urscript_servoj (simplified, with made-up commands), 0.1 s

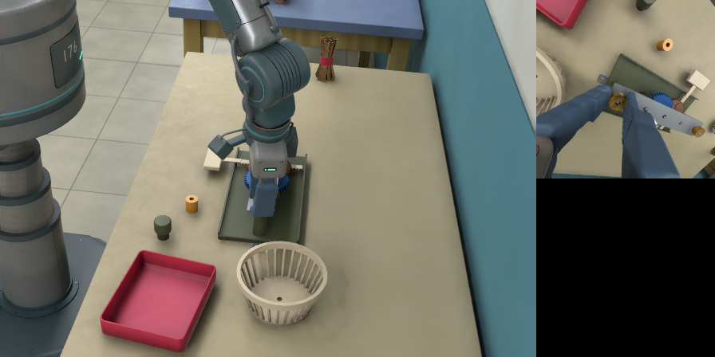R joints 32 63 76 11 49 -53, 573 -303 80, -5 19 -98, -23 95 20, 24. Torso joints 256. Camera 656 -1173 771, -7 80 -60, 99 12 5
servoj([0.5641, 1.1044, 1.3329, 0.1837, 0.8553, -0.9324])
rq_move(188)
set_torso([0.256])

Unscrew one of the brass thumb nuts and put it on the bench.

servoj([0.5473, 1.1111, 1.3169, 0.1120, 0.8836, -1.1902])
rq_move(255)
